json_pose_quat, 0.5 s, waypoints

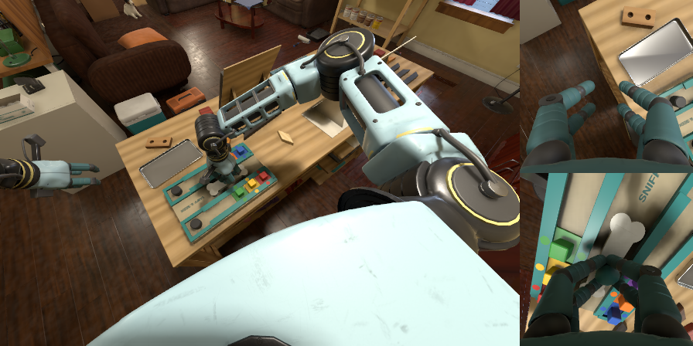R 413 -58 70, 0 0 -100, 80 60 0, 0, tips 19 -7 128, 19 7 128, -19 14 130, -19 -12 130. L 543 302 165, 40 -13 -90, -31 -95 0, 32, tips 19 24 131, 19 -23 131, -19 -24 131, -19 24 131. Base. Camera 112 -28 603, 42 -23 -88, -47 -88 0
{"right": {"position": [0.413, -0.058, 0.070], "rotation": [0.002, 0.446, 0.895, 0.000], "gripper": 0.000, "thumb": [0.019, -0.007, 0.128], "index": [0.019, 0.007, 0.128], "middle": [-0.019, 0.014, 0.130], "ring": [-0.019, -0.012, 0.130]}, "left": {"position": [0.543, 0.302, 0.165], "rotation": [0.035, 0.963, -0.155, 0.216], "gripper": 0.032, "thumb": [0.019, 0.024, 0.131], "index": [0.019, -0.023, 0.131], "middle": [-0.019, -0.024, 0.131], "ring": [-0.019, 0.024, 0.131]}, "base": [0.000, 0.000, 0.000]}

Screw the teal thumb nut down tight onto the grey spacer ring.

{"right": {"position": [0.414, -0.059, 0.070], "rotation": [0.000, 0.902, 0.432, 0.000], "thumb": [0.019, 0.000, 0.124], "index": [0.019, -0.007, 0.121], "middle": [-0.019, -0.010, 0.118], "ring": [-0.019, 0.009, 0.119]}, "left": {"rotation": [0.034, 0.963, -0.155, 0.215], "thumb": [0.019, 0.025, 0.131], "middle": [-0.019, -0.025, 0.131], "ring": [-0.019, 0.025, 0.131]}}
